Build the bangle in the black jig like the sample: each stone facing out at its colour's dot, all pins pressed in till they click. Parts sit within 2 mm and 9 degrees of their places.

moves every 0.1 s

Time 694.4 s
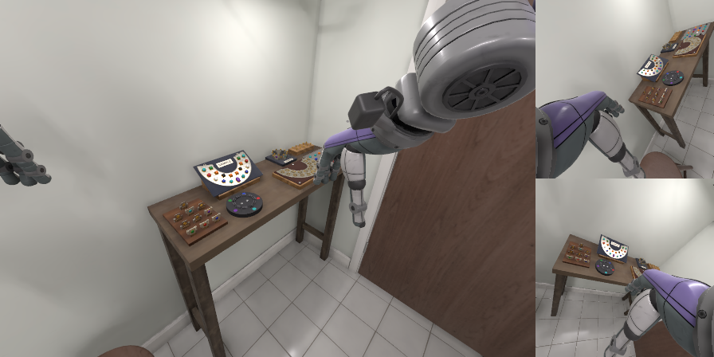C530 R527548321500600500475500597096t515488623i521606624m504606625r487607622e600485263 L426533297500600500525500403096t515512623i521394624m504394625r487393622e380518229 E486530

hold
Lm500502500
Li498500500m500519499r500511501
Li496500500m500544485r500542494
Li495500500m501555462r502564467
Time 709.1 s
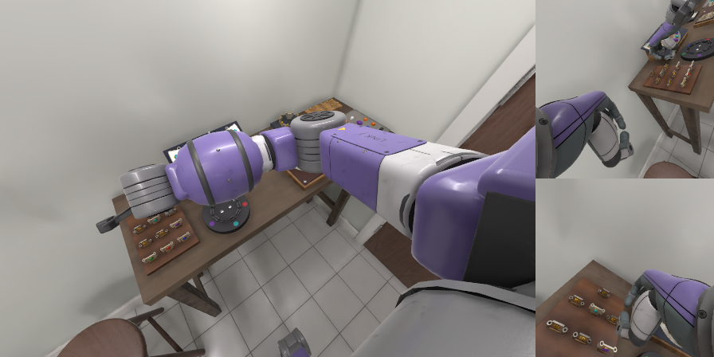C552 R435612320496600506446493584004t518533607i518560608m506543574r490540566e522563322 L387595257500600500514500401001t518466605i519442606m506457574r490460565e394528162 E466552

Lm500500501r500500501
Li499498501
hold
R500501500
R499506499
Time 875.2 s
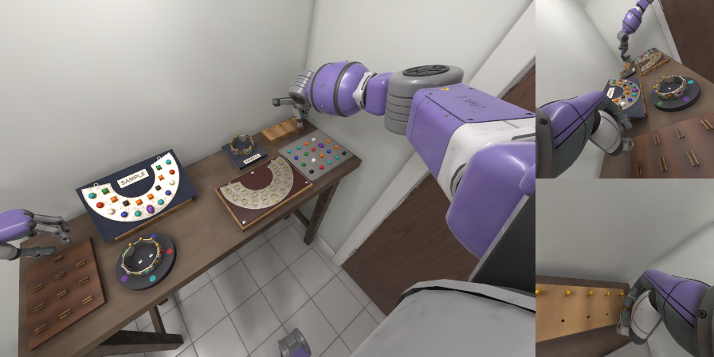C552 R528620412514599499507500600000t517536607i518557608m506543574r490540566e560547329 L385608292512598516440520422015t515469624i524439625m506438625r490460566e387551201 E466552

Rt500500499i500495500
Rt500497500i500499500
Rt500499498i500498498m500500499r500500499
R500496500t501502498i501498498m500500497r500500497
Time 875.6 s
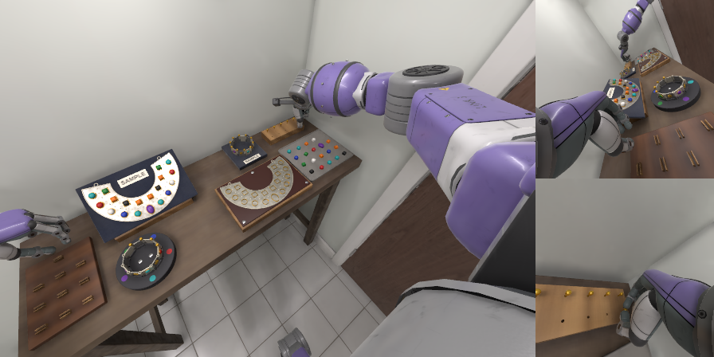C552 R528620412514599499507500600000t517535606i519555607m506543573r490540566e560547329 L385608292512598516440520422015t515469624i524439625m506438625r490460566e387551201 E466552

R500491500t501504498i501496498
R500486500m500500497r500500497
R500482500m500500497r500500497
R498479498m500500497r500500497
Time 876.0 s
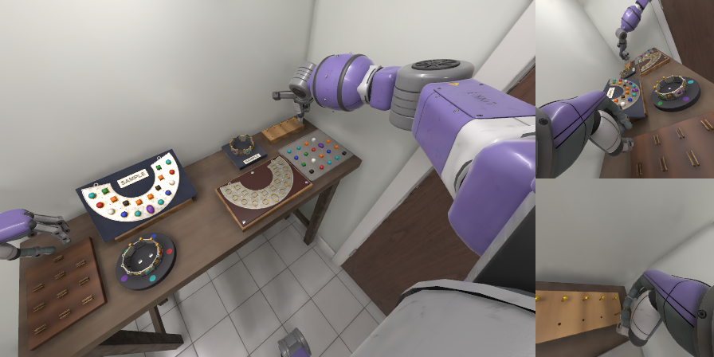C552 R528614412514599499507500600000t518536606i519554607m506543569r490540562e562545329 L385608292512598516440520422015t515469624i524439625m506438625r490460566e387551201 E466552

R495476494t500503499m500500497r500500497
R484472483500499500500m500500497r500501498
R473471470500498500500e513485498
R462476458500497500500e509488499
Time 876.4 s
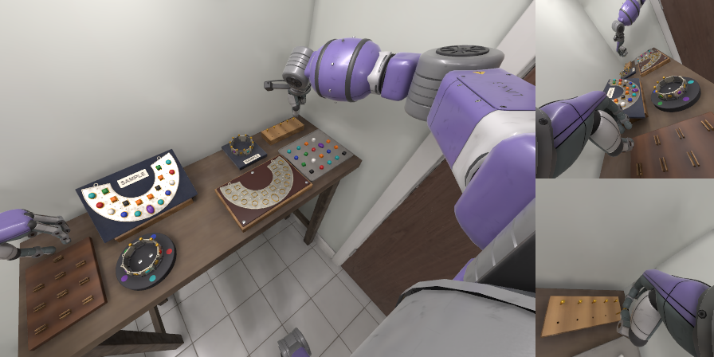C552 R521603403514599500505499600000t517536606i519554607m506543566r490541559e567540328 L385608292512598516440520422015t515469624i524439625m506438625r490460566e387551201 E466552

R456487451500495500500m500501499r499501499e503494500
R452495447499493500500e497499501
R452499447499492500500e491501503
R452500447499492500500e486504504
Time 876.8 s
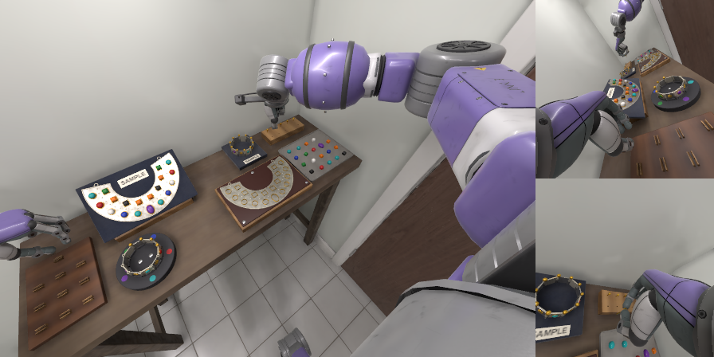C552 R502601382514599501495499600000t517536606i519554607m506544565r489542558e566538329 L385608292512598516440520422015t515469624i524439625m506438625r490460566e387551201 E466552

R453501447499491500500e481504505
R452500447499490500500e476503506
R453501448499489500500
R454501449499489500500
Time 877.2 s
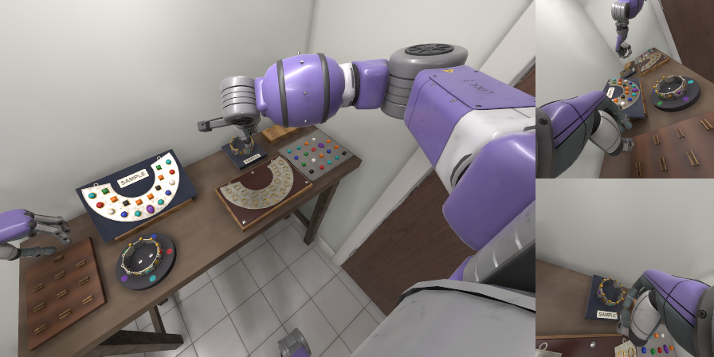C552 R482601361514599503481500598000t517536606i519554607m506544565r489542558e557540331 L385608292512598516440520422015t515469624i524439625m506438625r490460566e387551201 E466552

R454500449500488500500
R454500448500488500500e461505503
R453500447500488500500e456504501
R453500448499489500500e453505498
